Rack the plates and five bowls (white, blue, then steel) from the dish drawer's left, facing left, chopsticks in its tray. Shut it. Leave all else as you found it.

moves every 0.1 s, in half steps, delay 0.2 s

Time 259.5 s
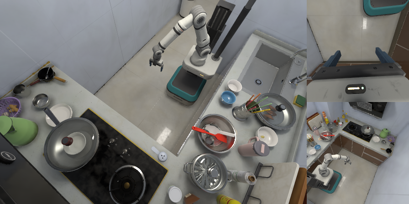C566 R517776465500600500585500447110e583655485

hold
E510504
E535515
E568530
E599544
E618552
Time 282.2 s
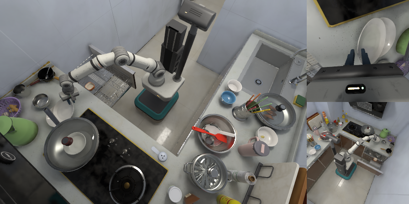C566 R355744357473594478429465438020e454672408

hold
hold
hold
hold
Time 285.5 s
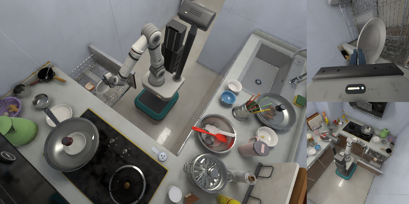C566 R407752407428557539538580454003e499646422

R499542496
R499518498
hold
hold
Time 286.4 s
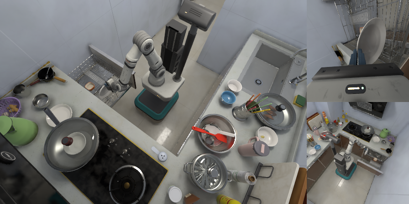C566 R407761406428557539539580455003e490650414

R489546476501500502500
R488544474
R487542472
R486538471
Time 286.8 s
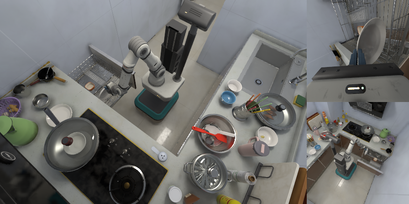C566 R404771400427555540538581456003e481656405

R487536472
R489534478
R490532487
R492530493499500498500
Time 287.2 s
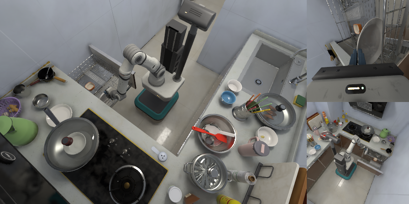C566 R402779395427556540538581456003e475662398

R493528498498500497500
R493528498496500498500
R494528499496500498500
R496524501
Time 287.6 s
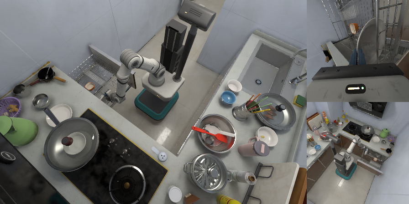C566 R400786394428557539539580454003e470667395

R496520501499500498513
R496510501
R497498502
R497496502500500500500
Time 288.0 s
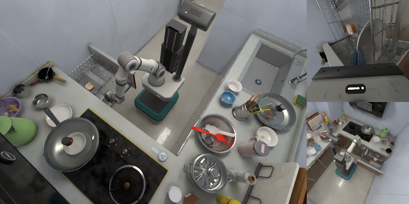C566 R398791394429559538540579453003e467669394

R500496503
hold
hold
hold
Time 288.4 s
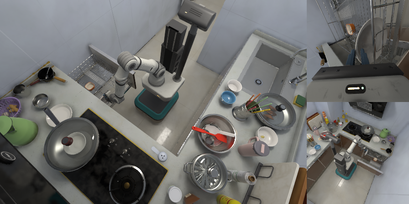C566 R398790394429559538540578453016e467669394

R512488493
R526472488
R538452484493506498500
R541438485485514496500
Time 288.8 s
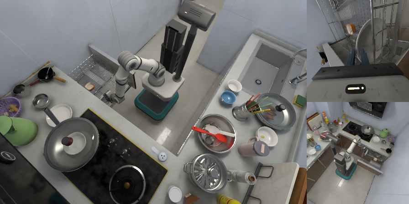C566 R401787393429559538540578453016e470666395

R534428492472526496500
R523424500464534495500
R516422505460536493500
R515422504460536493500
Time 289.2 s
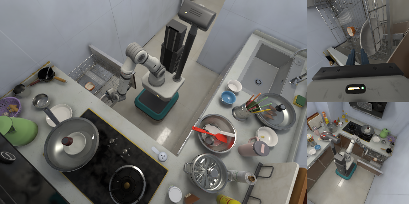C566 R408773391437568537533567433016e484655405

R510426500460538493500
R504430495460538493500
R492436489460538493500
R477442480460538493500
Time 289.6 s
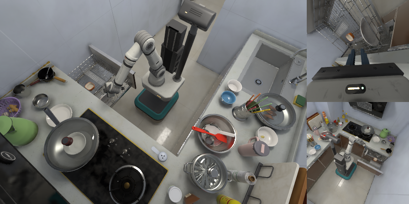C566 R410754391452583529510538408016e495648418

R459454468460536493500
R443462460460536493500
R424472452460538493500
R410480442461538494497
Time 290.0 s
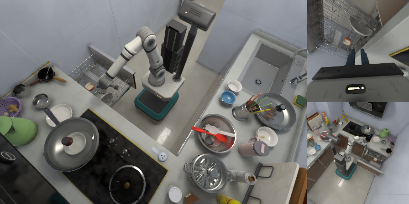C566 R402745385461591516488512401016e494648420

R401484437461536494500
R397484432459536495500
R394484432459536495500
R393486433458536494500
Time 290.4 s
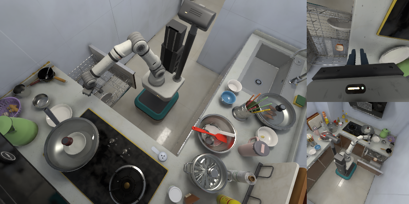C566 R378741370468595496457482411013e478655415

R394488434458536494500
R398494436462536496500
R418518447470528497500
R439544461479518498500
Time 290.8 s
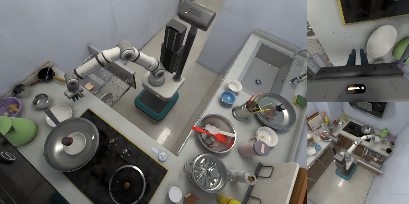C566 R358739358469593479437463431013e460667409

R463550477
R484542489496504501500
R499522496
hold
